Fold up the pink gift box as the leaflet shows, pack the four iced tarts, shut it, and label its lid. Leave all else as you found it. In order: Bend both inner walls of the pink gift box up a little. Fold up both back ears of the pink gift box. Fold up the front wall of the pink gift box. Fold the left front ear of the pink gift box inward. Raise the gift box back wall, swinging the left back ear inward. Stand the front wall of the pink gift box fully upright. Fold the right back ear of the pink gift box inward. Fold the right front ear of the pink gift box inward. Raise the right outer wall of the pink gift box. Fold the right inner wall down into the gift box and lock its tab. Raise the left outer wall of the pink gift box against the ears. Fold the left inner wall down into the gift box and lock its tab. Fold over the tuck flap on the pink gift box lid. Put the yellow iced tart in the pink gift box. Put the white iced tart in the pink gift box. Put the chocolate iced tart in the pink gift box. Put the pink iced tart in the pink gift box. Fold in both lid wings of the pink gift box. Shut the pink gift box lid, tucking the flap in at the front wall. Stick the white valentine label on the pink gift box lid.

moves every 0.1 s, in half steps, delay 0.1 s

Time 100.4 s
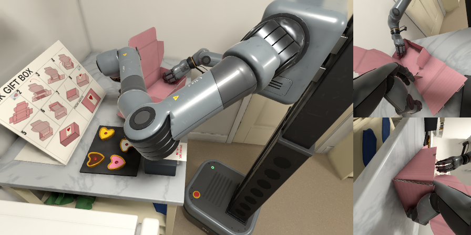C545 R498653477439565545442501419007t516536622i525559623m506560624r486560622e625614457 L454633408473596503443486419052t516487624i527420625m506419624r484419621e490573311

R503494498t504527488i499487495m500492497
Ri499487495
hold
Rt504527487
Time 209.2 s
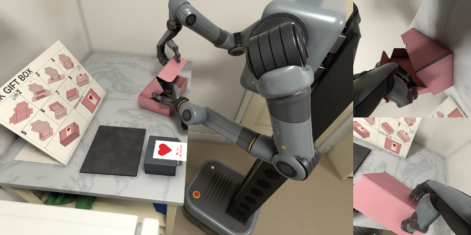C545 R498612450537591480417542536060t517508623i527585625m506585624r484585621e578600476 L485633414406513530470508405004t517463622i524443623m506442623r486440622e584606320

L581496453500498491500i501493501m500493501r499491498
L564484451500498479500t500511501i501491501m500492501r499493498
L529470441500498470500t500506501m500496501r500499499
L489456426498496467500t500506501i501494501m500494501r500497500
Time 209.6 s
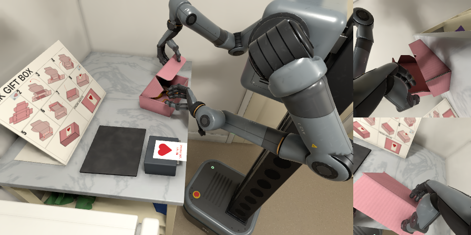C545 R499612450536591480416541536060t517508623i527585625m506586624r484585621e578600476 L500631404407523530472511405027t517475623i525432624m506431624r485429621e597593313

L474458437500496475500m500497500
L485476469500498488500i500498500
hold
hold
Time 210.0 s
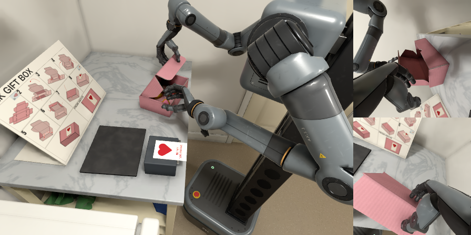C545 R498612449536591480417541536060t517508623i527585625m506586624r484585621e578600476 L497625393411537528476514404035t517479624i526428625m506428625r485427621e591585297

hold
hold
hold
L499502498
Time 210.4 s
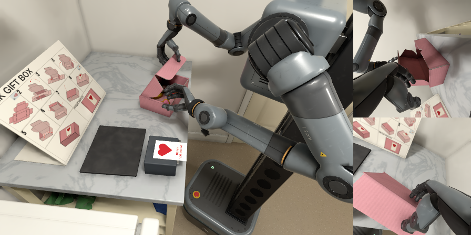C545 R498612450536591480417541536060t517508623i527585625m506586624r484585621e578600476 L497625394411537527476514404035t517479624i526427625m506427625r485427621e592585297

hold
hold
R499500498
hold
R502502499501500502500t500501500r500498500
